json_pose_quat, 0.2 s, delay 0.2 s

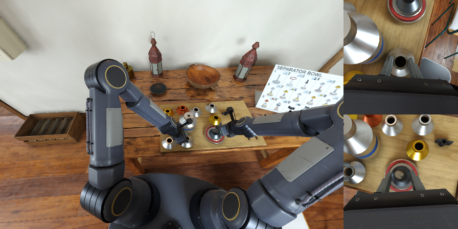R 459 -211 98, 44 25 -86, 48 -88 0, 46. L 398 -35 55, 19 -47 -86, -92 -38 0, 38. Base. Camera 48 9 755, 59 7 -81, 12 -99 0
{"right": {"position": [0.459, -0.211, 0.098], "rotation": [0.066, -0.935, -0.240, -0.253], "gripper": 0.046}, "left": {"position": [0.398, -0.035, 0.055], "rotation": [0.145, 0.803, -0.535, 0.217], "gripper": 0.038}, "base": [0.000, 0.000, 0.000]}

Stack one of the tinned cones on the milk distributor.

{"right": {"position": [0.400, -0.267, 0.135], "rotation": [0.066, -0.934, -0.240, -0.257], "gripper": 0.060}, "left": {"position": [0.401, -0.048, 0.134], "rotation": [0.160, 0.763, -0.591, 0.206], "gripper": 0.027}}
